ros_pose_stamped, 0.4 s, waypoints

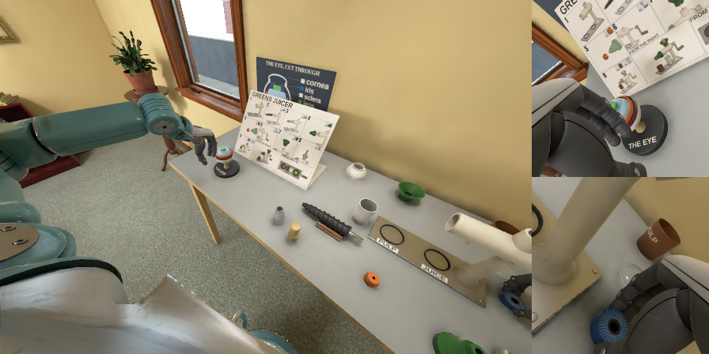R 504 -465 17, 0 0 -100, 100 -5 0, 34, tips 15 21 124, 22 70 126, 4 70 126. L 460 431 172, 0 1 -100, -98 -19 0, 32, tips 15 -23 125, 21 -70 125, 4 -70 125. Base. Camera 128 38 544, 63 33 -70, 46 -89 0
right_pose: {position: {x: 0.5037, y: -0.4648, z: 0.0166}, orientation: {x: -0.726, y: -0.688, z: 0.001, w: 0.002}}
right_gripper: {position: 0.0341}
right_thumb: {thumb_x: 0.0147, thumb_y: 0.0209, thumb_z: 0.1245}
right_index: {index_x: 0.0215, index_y: 0.0704, index_z: 0.1256}
right_middle: {middle_x: 0.0041, middle_y: 0.0697, middle_z: 0.1256}
left_pose: {position: {x: 0.4600, y: 0.4313, z: 0.1721}, orientation: {x: -0.771, y: 0.636, z: 0.002, w: 0.004}}
left_gripper: {position: 0.0316}
left_thumb: {thumb_x: 0.0149, thumb_y: -0.0232, thumb_z: 0.1247}
left_index: {index_x: 0.0212, index_y: -0.0696, index_z: 0.1254}
left_middle: {middle_x: 0.0038, middle_y: -0.0699, middle_z: 0.1251}
base: {forward: 0.0000, left: 0.0000, turn_left: 0.000}

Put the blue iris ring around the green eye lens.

right_pose: {position: {x: 0.5044, y: -0.4649, z: 0.0282}, orientation: {x: -0.724, y: -0.690, z: 0.001, w: 0.002}}
right_gripper: {position: 0.0190}
right_thumb: {thumb_x: 0.0151, thumb_y: 0.0273, thumb_z: 0.1236}
right_index: {index_x: 0.0214, index_y: 0.0654, index_z: 0.1248}
right_middle: {middle_x: 0.0041, middle_y: 0.0676, middle_z: 0.1254}
left_thumb: {thumb_x: 0.0150, thumb_y: -0.0226, thumb_z: 0.1247}
left_index: {index_x: 0.0212, index_y: -0.0692, index_z: 0.1254}
left_middle: {middle_x: 0.0039, middle_y: -0.0700, middle_z: 0.1253}
base: {forward: 0.0001, left: 0.0000, turn_left: 0.000}
